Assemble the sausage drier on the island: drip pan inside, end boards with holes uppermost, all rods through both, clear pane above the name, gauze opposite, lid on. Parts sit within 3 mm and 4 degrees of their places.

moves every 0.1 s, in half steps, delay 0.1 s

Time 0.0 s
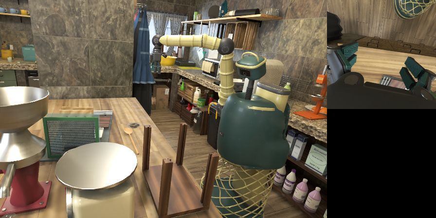C519 R490567632500600500519500402112e607508600

hold
R500498500
R500490500e500490500
R500480500e500480500
R502472499e500470500
R502464499e500464500
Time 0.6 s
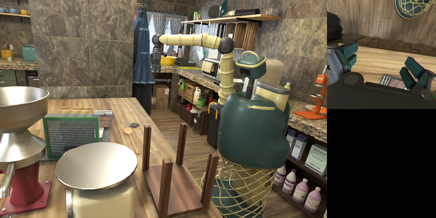C519 R490565632500600500519500402112e607506600

R500456500e500460500
R500450500e501458502
R500452500e501458502
R500454500e501458502
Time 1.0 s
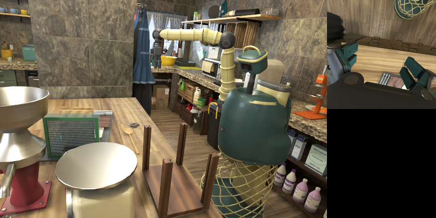C519 R490555632500600500519500402112e607498600

R500458500e500460500
R502462499e500460500
R502460499e500460500
R500458500e500460500
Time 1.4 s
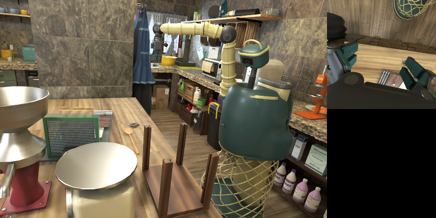C519 R490546632501600500519500402112e607489600

R500460500e500460500
R500462500e500460500
R500460500e500460500
R502460499e500460500
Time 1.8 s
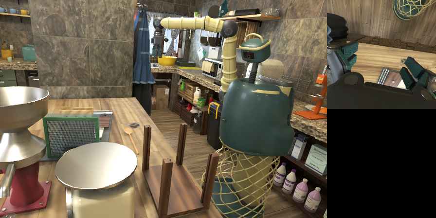C519 R490537632500600500519500402112e607480600

R502458499e500460500
R500460500e500460500
R500460500e500460500
R500460500e500460500
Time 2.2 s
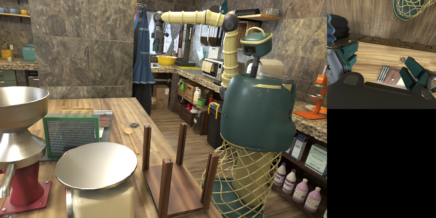C519 R490528632500600500519500402112e607471600

R500458497e500460500
R500460497e500460500
R500462500e499460498
R500460500e500458500
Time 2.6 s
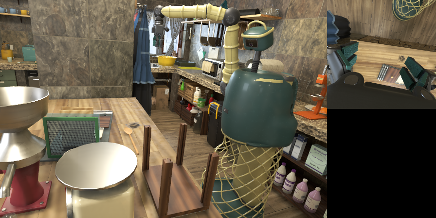C519 R490519631500600500519500402112e607462600

R500458500e500458500
R502458499e500458500
R502460499e500458500
R500464500e499460498
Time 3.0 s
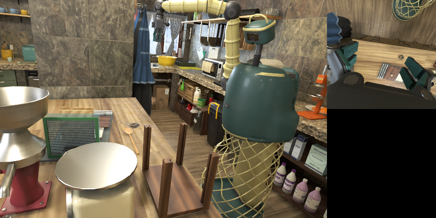C519 R490510632500600500519500402112e607453600

R500474500e500464497
R500484500e500476497
hold
hold
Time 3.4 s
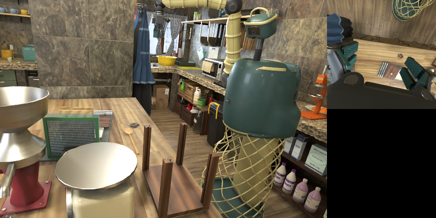C519 R490504632500600500519500402112e607445600

hold
hold
hold
R502498499 B500500504
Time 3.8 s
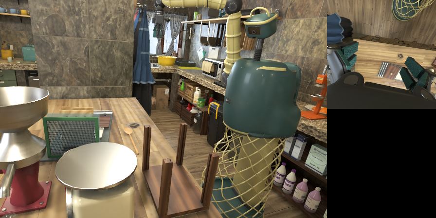C519 R490504632500600500519500402112e607445600

B500500513
B500500523
R499498496 B500500532
R499498496 B500500540
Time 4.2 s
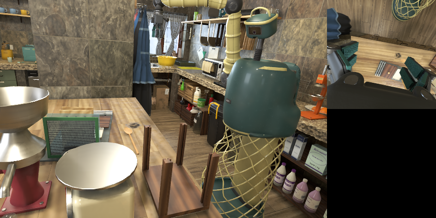C519 R488504623500600500524500403112e606445598

R500500497 B500500548
R500500497 B500500556
B500500563
R502498496 B500500569
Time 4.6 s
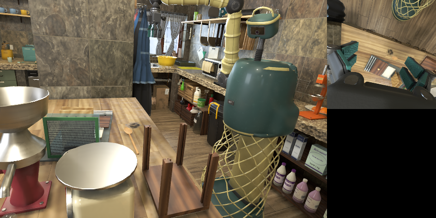C519 R484504594501600500539500408112e604445588

B500500573
B500500576
B500500578
R502500499 B500500580
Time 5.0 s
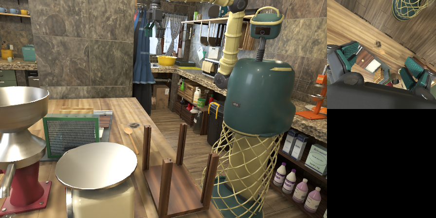C519 R486504552501600500559500419112e605445574

B500500580
R502498499 B500500578
B500500575
B500500572
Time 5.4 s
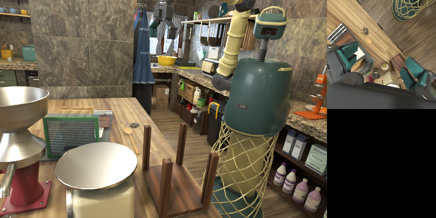C519 R499504509500600500577500436112e609445559

B500500567
B500500561
B500500554
R500500503 B500500546
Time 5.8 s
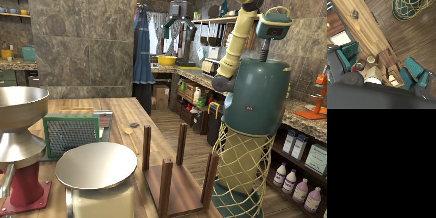C519 R517504477500600501588500452112e615445548

B500500538
B500500529
R500498503 B500500519
R498498504 B500500510
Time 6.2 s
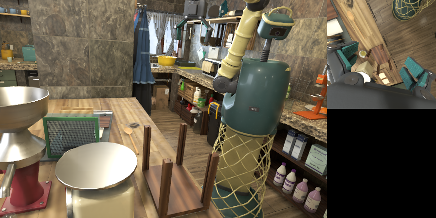C519 R529504462500600501592500462112e620445542

B503500503
R497500503 B510500500
R497502497 B519500499
B528500499
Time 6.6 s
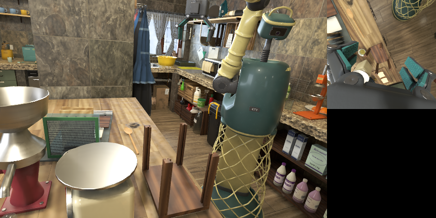C519 R529503459500600500593500463112e619445539

B537500499
B545500500
B552500500
B557500500
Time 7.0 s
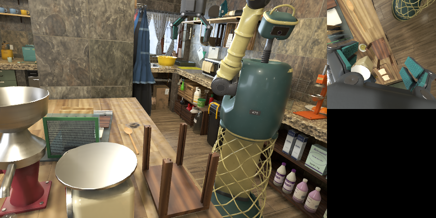C519 R523503442500600500593500463112e613445525

B562500500
B565500500
B567500500
B566500500
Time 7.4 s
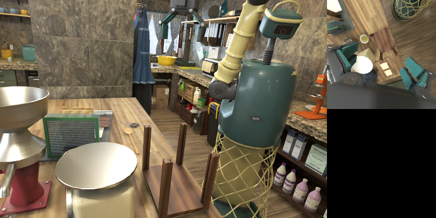C519 R512504416500600500593500463112e603445500

B565500500
B563500500
B558500500
B552500500
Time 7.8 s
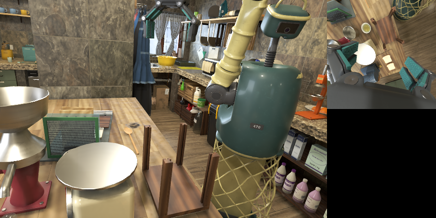C519 R501504390500600500593500463112e593445473

B545500500
B538500500
B529500500
B520500500
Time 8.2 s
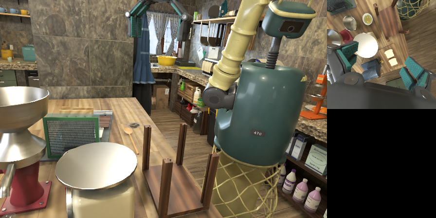C519 R494504372500600501593500463112e585445454

B510500500
B503500498
B500500490
B499500480
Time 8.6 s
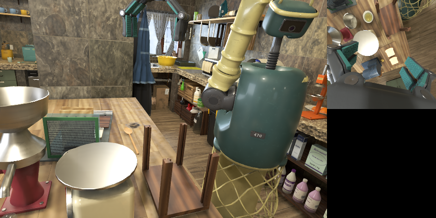C519 R493504370500600500593500462112e583445449

B499500470
R497500503 B500500461
B500500452
R500500503 B499500444
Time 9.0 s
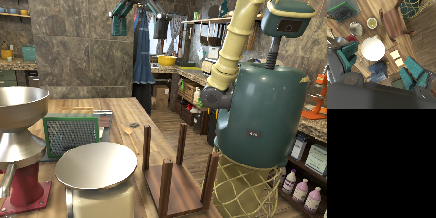C519 R481504384500600500588500453112e579445454

B499500438
R501498504 B500500432
B500500427
B500500424
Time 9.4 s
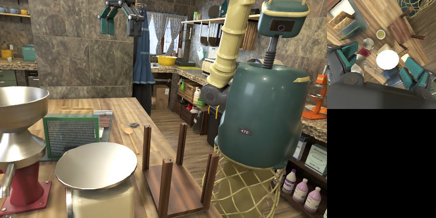C519 R462504417500600500577500437112e573445464

B500500422
B500500421
B500500421
B500500423
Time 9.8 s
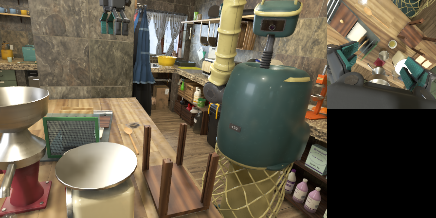C519 R449504459501600500560500420112e569445479

B500500426
B500500430
B500500435
B500500441
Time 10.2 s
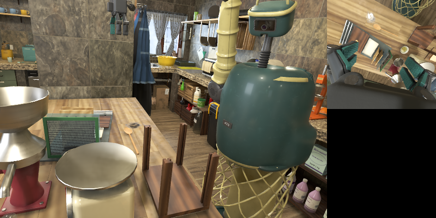C519 R447504500501600500541500409112e567445493

B500500449
R500500497 B500500458
B500500466
R499500496 B500500476
